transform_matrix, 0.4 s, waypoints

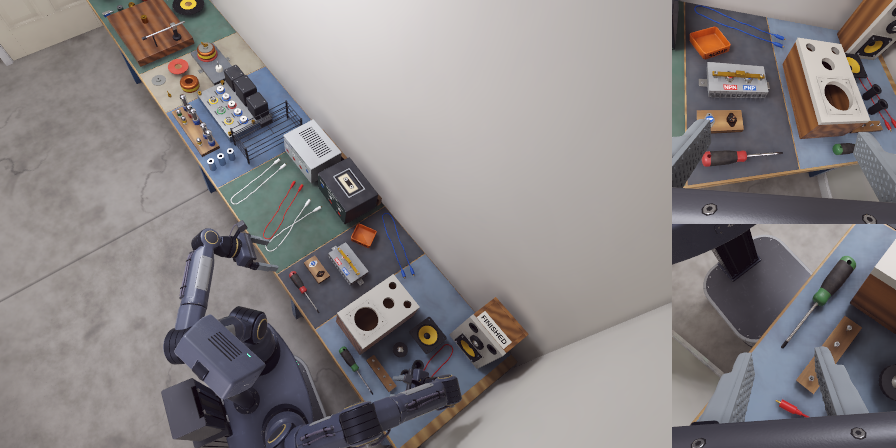R 442 -171 218, -45 33 -83, 58 81 0, 46. L 209 358 388, 76 -24 -61, -5 -95 31, 110. Base. Camera 129 -235 1779, 21 40 -89, 92 -40 4
right matrix: -0.677 0.582 -0.449 0.442 0.482 0.813 0.326 -0.171 0.555 0.004 -0.832 0.218; gripper: 0.046
left matrix: 0.650 -0.053 0.758 0.209 0.201 -0.950 -0.239 0.358 0.733 0.308 -0.606 0.388; gripper: 0.110
base: 0.000 0.000 0.000

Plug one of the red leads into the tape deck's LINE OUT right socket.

right matrix: -0.794 0.244 -0.557 0.486 0.207 0.970 0.130 -0.206 0.572 -0.012 -0.820 0.155; gripper: 0.040
left matrix: 0.649 -0.054 0.759 0.209 0.201 -0.950 -0.239 0.358 0.734 0.308 -0.606 0.388
